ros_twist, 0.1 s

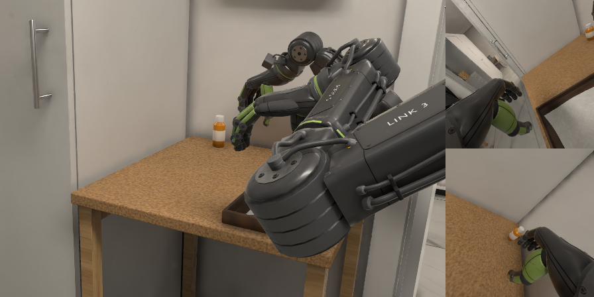R 599 -389 110, 10 -7 -99, 93 -35 12, 59, tips 15 10 124, 21 84 125, 4 84 125, -13 84 122, -28 86 109. L 429 16 151, 28 -5 -96, -96 0 -28, 60, tips 15 -9 125, 21 -85 126, 4 -84 125, -12 -84 122, -28 -87 109. Base. Camera 174 774 389, 38 -88 -29, -91 -42 5

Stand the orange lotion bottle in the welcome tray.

right_twist: {linear: {x: 0.215, y: -0.076, z: 0.007}, angular: {x: -0.11, y: -0.19, z: 0.15}}
right_gripper: {position: 0.059}
right_thumb: {thumb_x: 0.000, thumb_y: 0.000, thumb_z: 0.000}
right_index: {index_x: 0.000, index_y: 0.000, index_z: 0.000}
right_middle: {middle_x: 0.000, middle_y: 0.000, middle_z: 0.000}
right_ring: {ring_x: 0.000, ring_y: 0.000, ring_z: 0.000}
right_little: {little_x: 0.000, little_y: 0.000, little_z: 0.000}
left_twist: {linear: {x: 0.000, y: 0.000, z: 0.000}, angular: {x: 0.00, y: 0.00, z: 0.00}}
left_gripper: {position: 0.060}
left_thumb: {thumb_x: 0.000, thumb_y: 0.000, thumb_z: 0.000}
left_index: {index_x: 0.000, index_y: 0.000, index_z: 0.000}
left_middle: {middle_x: 0.000, middle_y: 0.000, middle_z: 0.000}
left_ring: {ring_x: 0.000, ring_y: 0.000, ring_z: 0.000}
left_little: {little_x: 0.000, little_y: 0.000, little_z: 0.000}
cmd_vel: {linear: {x: 0.000, y: 0.000}, angular: {z: 0.00}}
